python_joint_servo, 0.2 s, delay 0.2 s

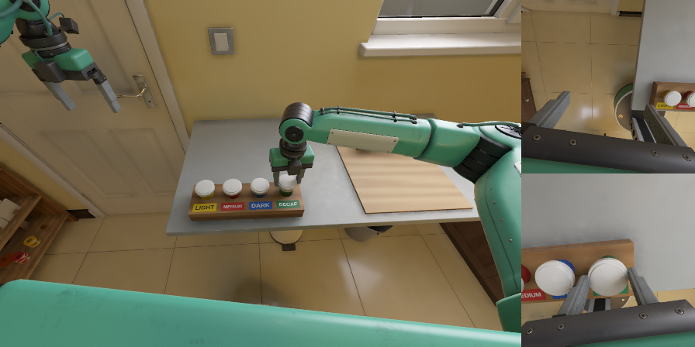R joints 85 25 -90 106 84 -89 68, 521 -38 100, 0 0 -100, 23 -97 0, 58. L joints 115 69 -97 97 -79 105 -151, 544 465 310, 0 0 -100, 0 -100 0, 110. Torso joints 654. Base. Camera 133 9 582, 65 6 -76, 9 -100 0
right.servo_j([1.477, 0.437, -1.577, 1.852, 1.469, -1.551, 1.188])
right.gripper.move(0.058)
left.servo_j([2.005, 1.205, -1.690, 1.687, -1.381, 1.836, -2.643])
left.gripper.move(0.110)
torso.move(0.654)
base.move(0.000, 0.000, 0.000)

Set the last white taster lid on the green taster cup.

right.servo_j([1.461, 0.437, -1.587, 1.849, 1.450, -1.539, 1.187])
right.gripper.move(0.056)
